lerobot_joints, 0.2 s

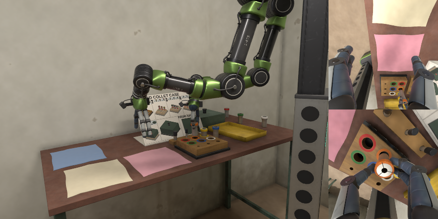R joints -35 9 84 39 -82 106, 420 103 120, 0 0 -100, 31 -95 0, 27, tips 0 -22 145, 12 23 147, -12 22 146. L joints 43 11 95 38 -93 111, 467 493 193, 0 0 -100, 85 -53 0, 126, tips 0 75 145, 12 -74 147, -12 -74 147. Torso joints 832. Base. Camera -179 1237 474, 56 -80 -20, -82 -57 -4
{"right_j1.pos": -35.3, "right_j2.pos": 9.1, "right_j3.pos": 84.5, "right_j4.pos": 38.5, "right_j5.pos": -81.6, "right_j6.pos": 105.6, "right_grip.pos": 22, "right_thumb_x.pos": 0.0, "right_thumb_y.pos": -22.1, "right_thumb_z.pos": 145.0, "right_index_x.pos": 11.5, "right_index_y.pos": 22.6, "right_index_z.pos": 146.7, "right_middle_x.pos": -11.5, "right_middle_y.pos": 22.2, "right_middle_z.pos": 146.4, "left_j1.pos": 43.4, "left_j2.pos": 10.7, "left_j3.pos": 94.8, "left_j4.pos": 38.4, "left_j5.pos": -92.6, "left_j6.pos": 111.0, "left_grip.pos": 100, "left_thumb_x.pos": 0.0, "left_thumb_y.pos": 75.2, "left_thumb_z.pos": 145.4, "left_index_x.pos": 11.5, "left_index_y.pos": -74.1, "left_index_z.pos": 146.5, "left_middle_x.pos": -11.5, "left_middle_y.pos": -74.1, "left_middle_z.pos": 146.5, "t1.pos": 832.3, "forward.pos": 0.0, "left.pos": 0.0, "turn_left.pos": 0.0}

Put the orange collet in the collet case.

{"right_j1.pos": -35.2, "right_j2.pos": 9.0, "right_j3.pos": 83.6, "right_j4.pos": 38.6, "right_j5.pos": -80.9, "right_j6.pos": 105.0, "right_grip.pos": 10, "right_thumb_x.pos": 0.0, "right_thumb_y.pos": -16.6, "right_thumb_z.pos": 143.0, "right_index_x.pos": 11.5, "right_index_y.pos": 18.1, "right_index_z.pos": 144.7, "right_middle_x.pos": -11.5, "right_middle_y.pos": 16.7, "right_middle_z.pos": 144.4, "left_j1.pos": 43.4, "left_j2.pos": 10.7, "left_j3.pos": 94.8, "left_j4.pos": 38.4, "left_j5.pos": -92.6, "left_j6.pos": 110.9, "left_grip.pos": 100, "left_thumb_x.pos": 0.0, "left_thumb_y.pos": 75.2, "left_thumb_z.pos": 145.4, "left_index_x.pos": 11.5, "left_index_y.pos": -74.1, "left_index_z.pos": 146.5, "left_middle_x.pos": -11.5, "left_middle_y.pos": -74.1, "left_middle_z.pos": 146.5, "t1.pos": 832.4, "forward.pos": 0.0, "left.pos": -0.1, "turn_left.pos": 0.0}
